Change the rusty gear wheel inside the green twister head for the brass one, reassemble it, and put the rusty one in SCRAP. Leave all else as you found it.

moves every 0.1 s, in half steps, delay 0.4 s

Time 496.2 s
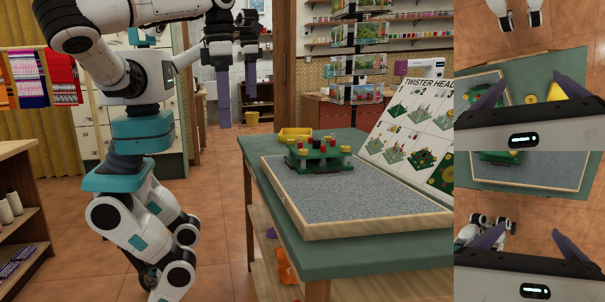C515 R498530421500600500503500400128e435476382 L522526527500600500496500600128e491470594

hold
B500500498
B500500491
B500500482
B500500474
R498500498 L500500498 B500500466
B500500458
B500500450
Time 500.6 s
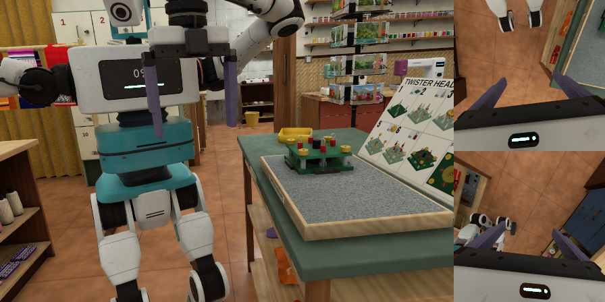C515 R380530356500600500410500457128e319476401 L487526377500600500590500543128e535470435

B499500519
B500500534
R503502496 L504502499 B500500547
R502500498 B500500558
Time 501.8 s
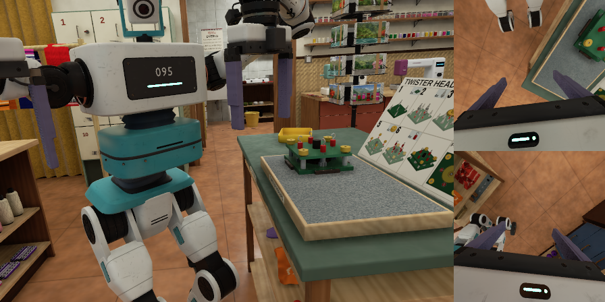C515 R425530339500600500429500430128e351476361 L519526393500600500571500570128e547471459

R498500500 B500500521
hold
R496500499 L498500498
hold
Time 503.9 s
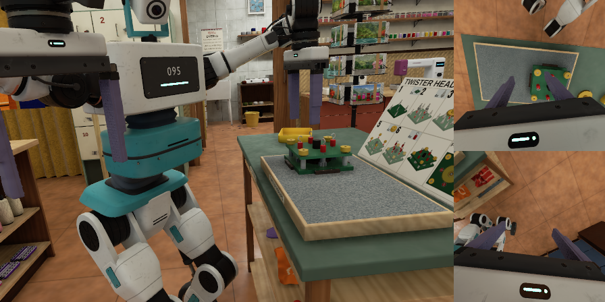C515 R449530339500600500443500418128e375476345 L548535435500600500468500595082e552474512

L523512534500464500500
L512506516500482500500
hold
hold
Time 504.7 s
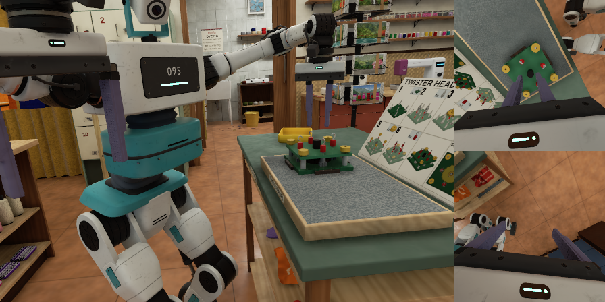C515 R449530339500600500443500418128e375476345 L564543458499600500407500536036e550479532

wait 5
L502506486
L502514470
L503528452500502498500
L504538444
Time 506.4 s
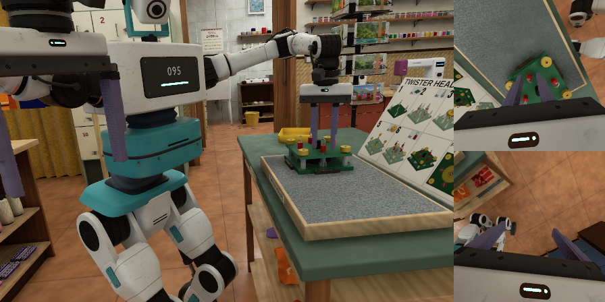C515 R449530339500600500443500418128e375476345 L565558447500600501407500538036e554482520

hold
hold
hold
hold
hold
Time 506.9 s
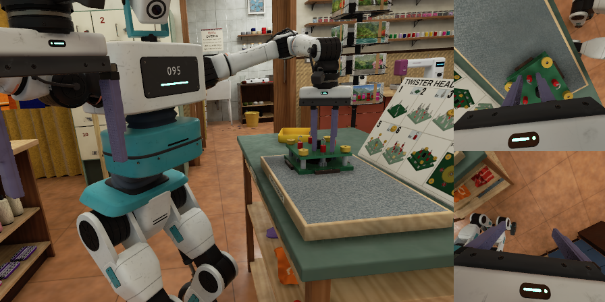C515 R449530339500600500443500418128e375476345 L565559447500600500407500538036e554483521

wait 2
L500490500
L500478500
L500462500
L497454495
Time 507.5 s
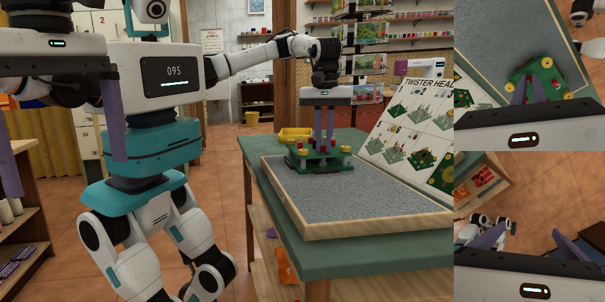C515 R449530339500600500443500418128e375476345 L565559447500600500407500538014e554483521

L489448478
L478450454
L468468431
L458492415e496478419
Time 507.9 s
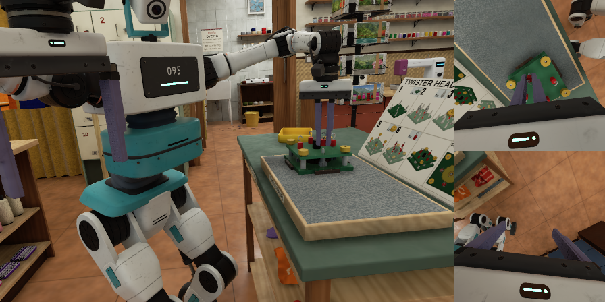C515 R449530339500600500443500418128e375476345 L565553447500600500407500538014e554482521

L455504406
L457504407
L457504409
L457506409
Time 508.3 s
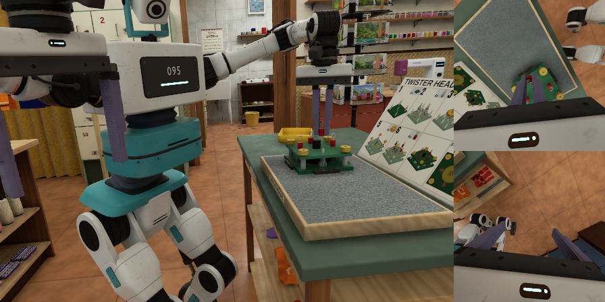C515 R449530339500600500443500418128e375476345 L560545435500600501407500538014e553477512

L458520413
L463540424
L477566450
L491580476
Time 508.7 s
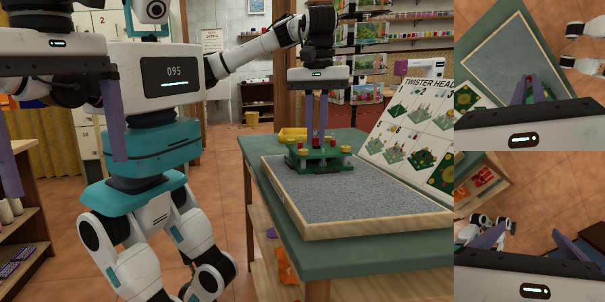C515 R449530339500600500443500418128e375476345 L550546415500600501407500538014e551475492

L499568494
L500544500e504514501
L500520502
L500506500
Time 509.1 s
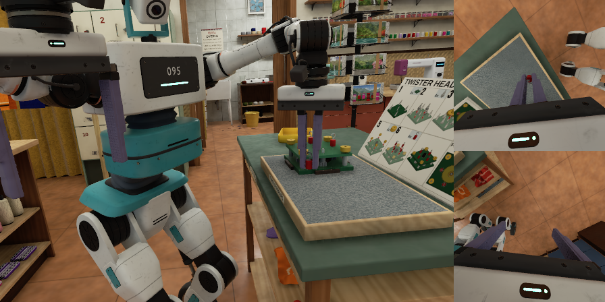C515 R449530339500600500443500418128e375476345 L543557401500600501407500538014e547480476

hold
hold
L500508500
L500518500
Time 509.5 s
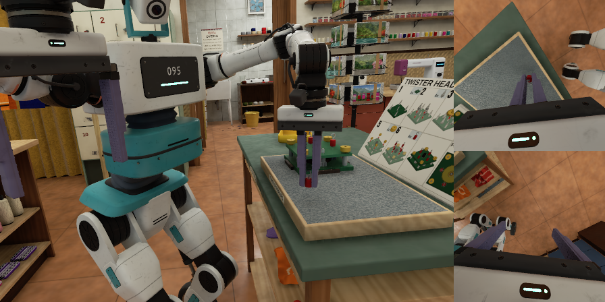C515 R449530339500600500443500418128e375476345 L543565401500600500407500538014e548484475

L500528500
L500532500
L500524500
L500516500500500500521
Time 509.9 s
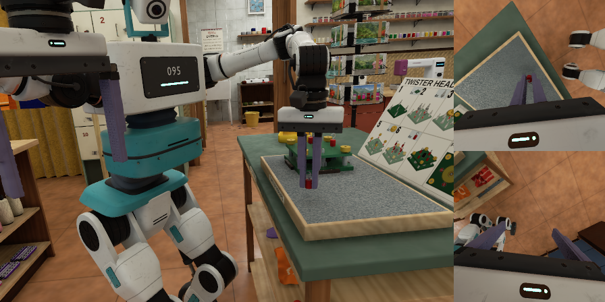C515 R449530339500600500443500418128e375476345 L543566401500600500407500538014e548484474

L500508500
hold
hold
hold
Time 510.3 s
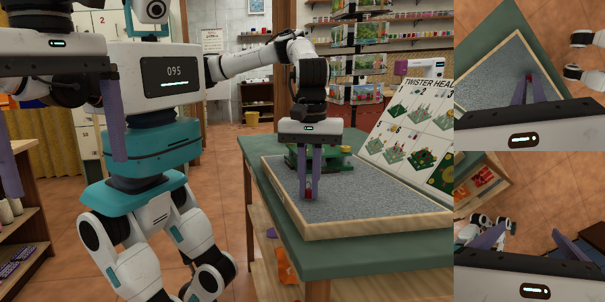C515 R449530339500600500443500418128e375476345 L543572401500600500407500538014e548487474

hold
hold
hold
L500482500
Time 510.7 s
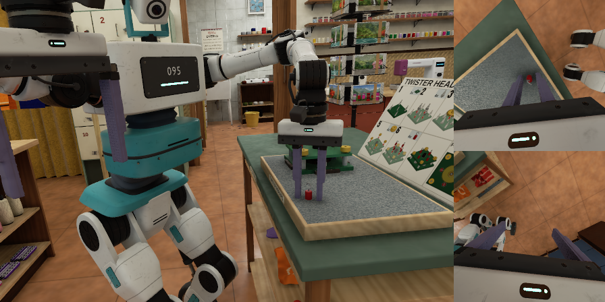C515 R449530339500600500443500418128e375476345 L543573401500600500407500538035e548488474

L500460500
L500432500
L499410504
L504406525
L507418552
L511450578e515464579
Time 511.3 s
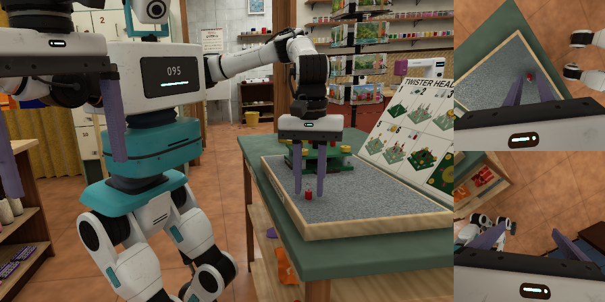C515 R449530339500600500443500418128e375476345 L543568401500600500407500538035e548486474

L514480597
L515496607
L516500610
L516500610
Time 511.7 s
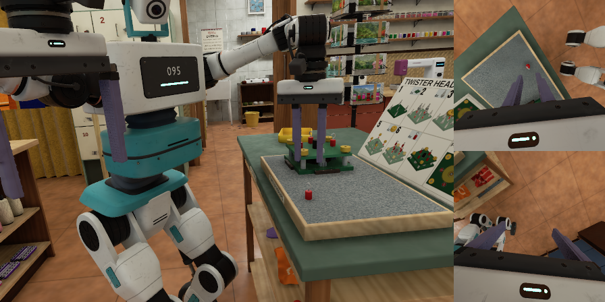C515 R449530339500600500443500418128e375476345 L544551405500600500407500538035e548477481

L516502610
L517502608e491512604
L516502599e486514597
L511500576e485512573
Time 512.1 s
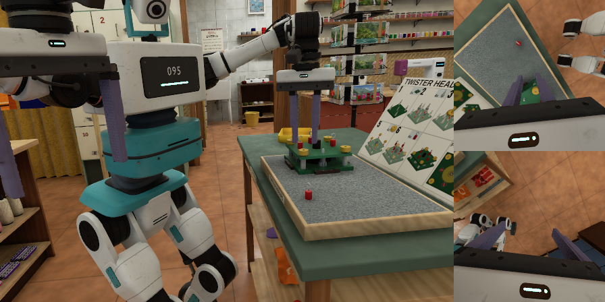C515 R449530339500600500443500418128e375476345 L547546429500600499407501538035e552474504

L507502550e491514545
L504502525e495506519
Le499502504
hold
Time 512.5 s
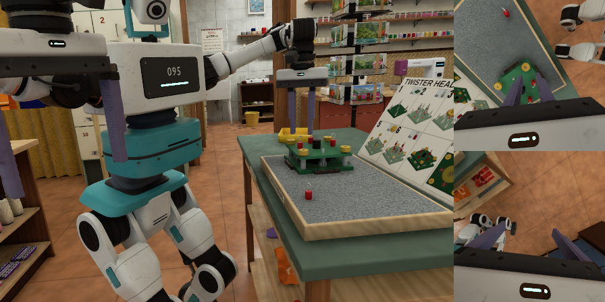C515 R449530339500600500443500418128e375476345 L551546451500600499407501538035e551477527

hold
L500512500
L500528500
L500544500
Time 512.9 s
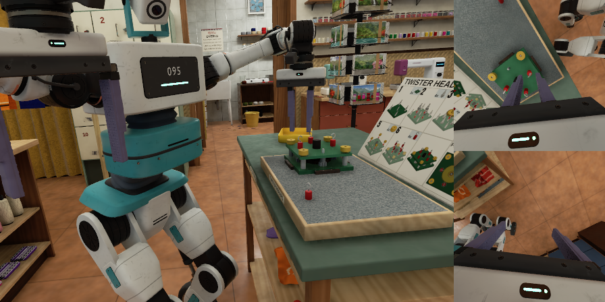C515 R449530339500600500443500418128e375476345 L552547458500600500407500538035e549479534

L500552500
L500544500
L500528500
L500512500
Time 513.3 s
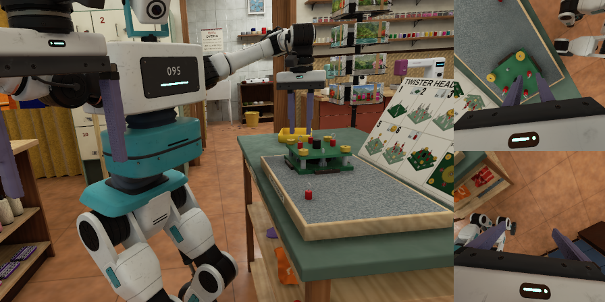C515 R449530339500600500443500418128e375476345 L552550458500600500407500538035e550480533

hold
hold
L500500500500500500465
hold
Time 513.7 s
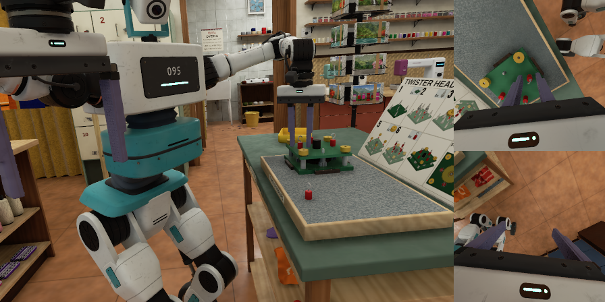C515 R449530339500600500443500418128e375476345 L552559458500600501407500538035e551484533

hold
hold
hold
hold
hold
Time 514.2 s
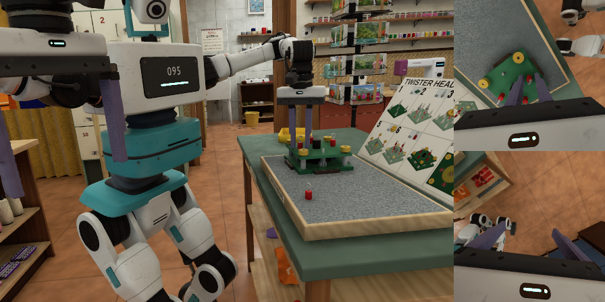C515 R449530339500600500443500418128e375476345 L552559458500600500407500538018e551484533

hold
L500490500
L500478500
L500464500e493482503
L499456496e494478499
L495448477e499472480
L491446454
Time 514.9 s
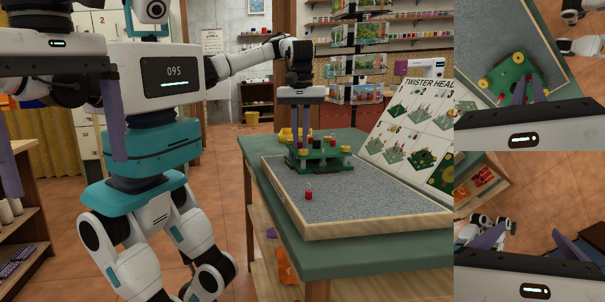C515 R449530339500600500443500418128e375476345 L552559458500600501407500538014e551484533

L486468429
L483492409
L482504402
L482504400
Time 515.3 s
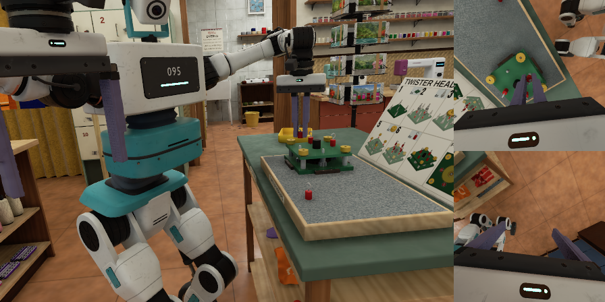C515 R449530339500600500443500418128e375476345 L551549456500600500407500538014e550479531

L482504400e494488406
L482506402
L483522409
L486544419
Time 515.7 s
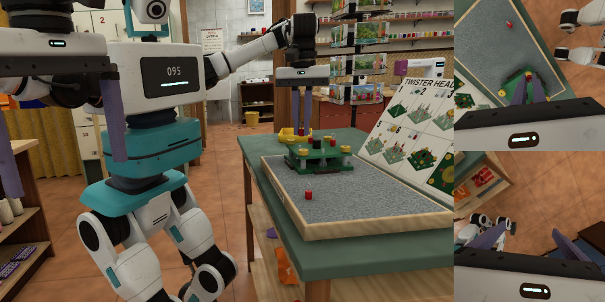C515 R449530339500600500443500418128e375476345 L548545441500600501407499538014e552475512

L491566448
L497580477
L501568494
L500544500
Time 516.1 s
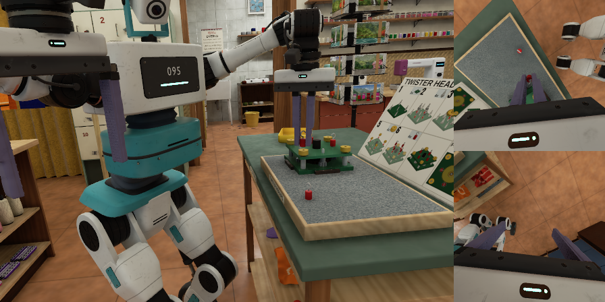C515 R449530339500600500443500418128e375476345 L543547417500600501407499538014e550474491

L500520500
L502506500
hold
hold
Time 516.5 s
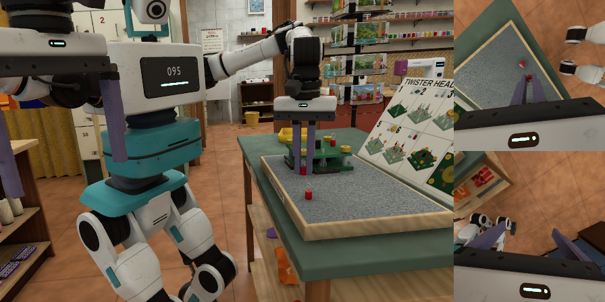C515 R449530339500600500443500418128e375476345 L542562410500600501407500538014e550481483

L500508500
L500518500
L498528500
L498532500
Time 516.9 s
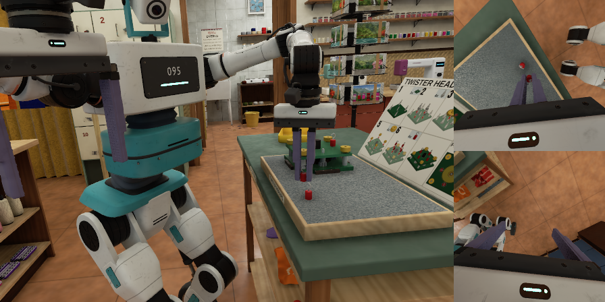C515 R449530339500600500443500418128e375476345 L542565410500600500407500538014e551483483

L500526500
L502516500498500500521
hold
L500502502500500500500
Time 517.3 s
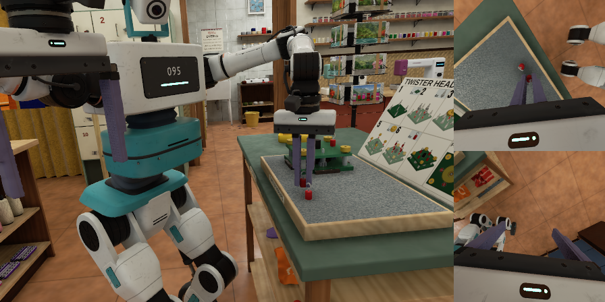C515 R449530339500600500443500418128e375476345 L542569410500600501407500538014e551484482

hold
hold
hold
hold
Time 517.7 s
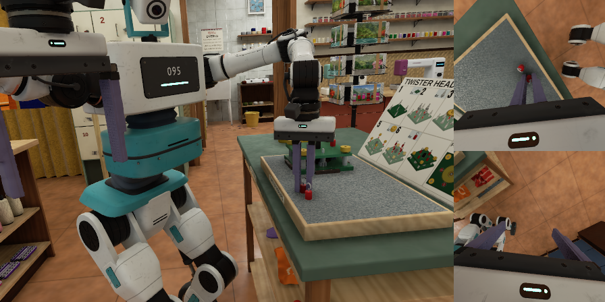C515 R449530339500600500443500418128e375476345 L542572410500600500407500538025e551486482

hold
L500482498
L500458498
L500428500e493460509
L503406507e490450515
L517404525
L533422549
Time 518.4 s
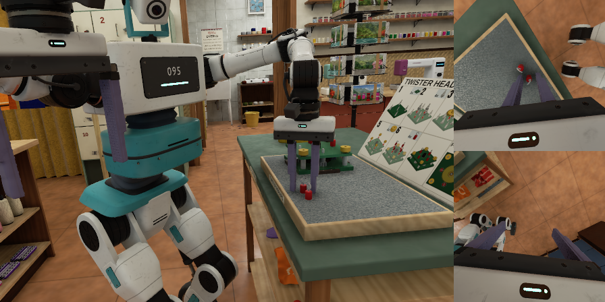C515 R449530339500600500443500418128e375476345 L542572410500600500407500538035e551486482

L548454572
L558484587
L563498592
L563500592e506508586
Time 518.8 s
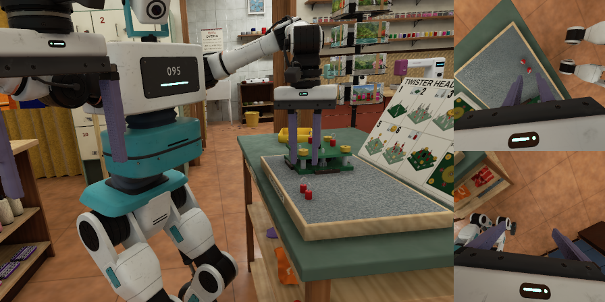C515 R449530339500600500443500418128e375476345 L544553412500600500407500538035e550477487

L561500594e500508583
L561500592e496512580
L561500592
L558498585
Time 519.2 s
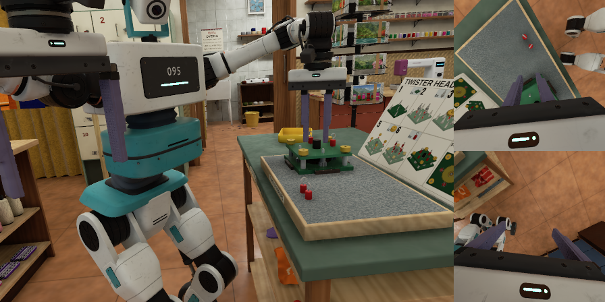C515 R449530339500600500443500418128e375476345 L556547430500600499407500538035e553476505

L545500567
L530500543
L515500520
hold
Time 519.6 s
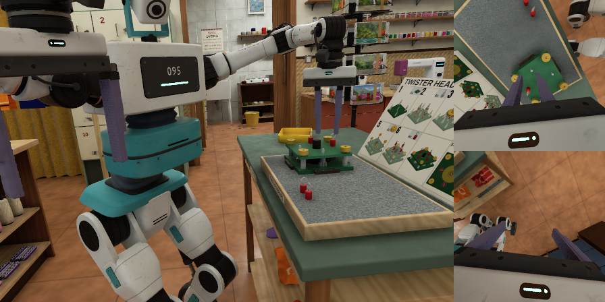C515 R449530339500600500443500418128e375476345 L569547450500600499407500538035e552479523

hold
hold
L500514500
L500530500
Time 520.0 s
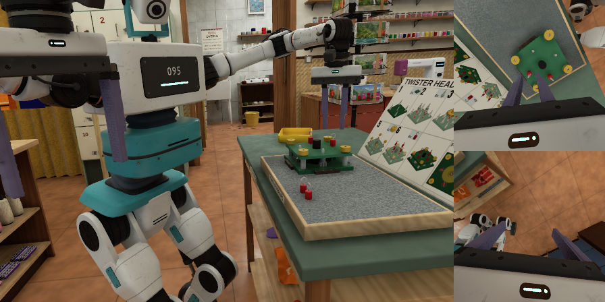C515 R449530339500600500443500418128e375476345 L577547460500600500407500538035e551482531

L500544500
L500552500
L500544500
L500528500e500502502
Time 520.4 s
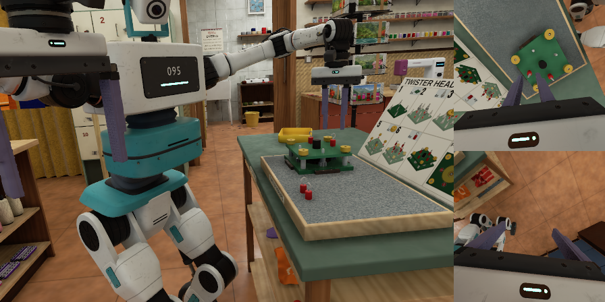C515 R449530339500600500443500418128e375476345 L577547460500600500407500538035e551482531

L500512500
hold
hold
L500500500500500500465
